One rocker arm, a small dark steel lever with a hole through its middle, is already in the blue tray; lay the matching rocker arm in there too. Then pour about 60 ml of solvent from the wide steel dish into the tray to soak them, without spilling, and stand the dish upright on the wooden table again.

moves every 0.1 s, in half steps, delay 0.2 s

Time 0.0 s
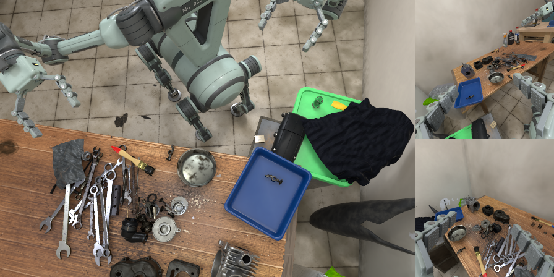C571 R397645311555534424417525450116e346696399 L535648365445531422419503559116e595705440

hold
L496504494502500500500
L490508486504500502492
L480518468508498506500
L468528450512496508486
L458538436516496508500
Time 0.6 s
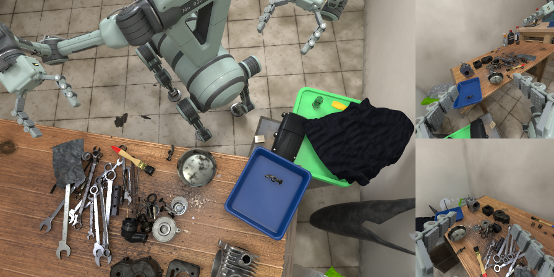C571 R397645311555534424417525450116e346696399 L533650361445533423419500558115e595705437

L451542428518496510488
L445546428518494510500
L441550430518494508491e466506438
L438550436518494506500
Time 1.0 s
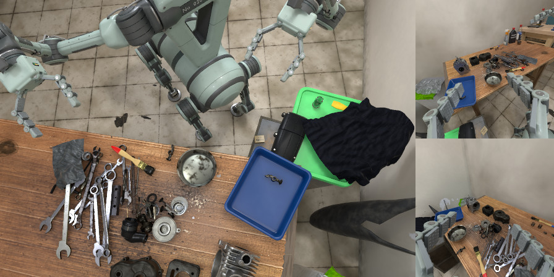C571 R398645311555534424417525451116e346696399 L522660346445539426417486555095e590705426

L436552440516494504492
L432552446514494500500
L430554451514494498492
L428556455514494498500
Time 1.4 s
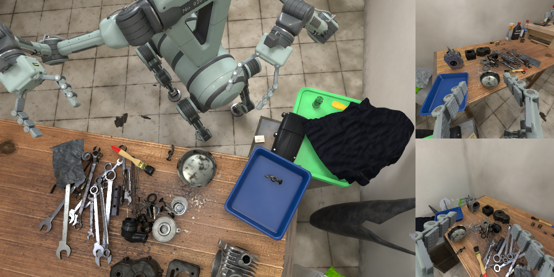C571 R398645311555534424417525451116e345696399 L508671333447547430416478549082e582706414

L426556461512496496492
L424556465508496494500
L422560469508494492492
L422560473506494492500e442512458
